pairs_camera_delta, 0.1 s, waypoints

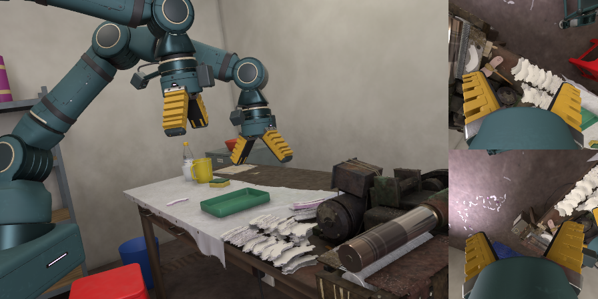R -61 -33 608, 16 98 13, 23 -16 96, 87. L 82 31 766, 12 99 2, -75 8 66, 87. Camera 1132, -16 -98 -13

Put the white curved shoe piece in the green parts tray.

R: position x=+0 y=+0 z=+0 | L: position x=+16 y=+4 z=-14 rotation rx=-1.3 ry=-5.2 rz=-0.5 grip=+1
